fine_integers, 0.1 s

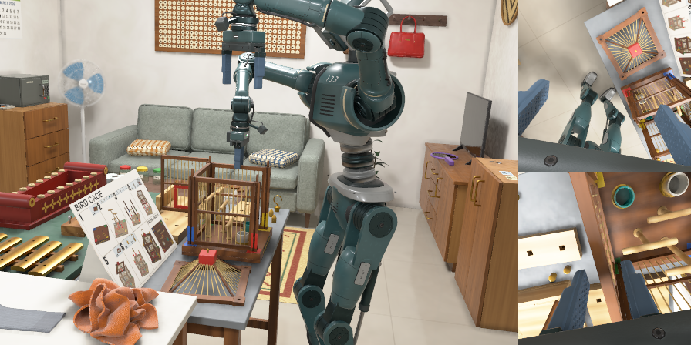R 363 -159 273, 1 0 -100, 39 92 0, 34. L 460 330 597, 0 0 -100, 48 -88 0, 110. Base. Camera 714 1606 689, -23 -94 -24, -97 22 5
36264,-15861,27293,6228,30721,-1,3413,45992,32983,59706,30434,7787,39,11000,0,0,0

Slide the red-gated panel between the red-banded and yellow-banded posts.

37466,-17562,29993,6201,30752,2,3413,45972,32979,59715,30435,7787,43,11000,-2,-3,-1
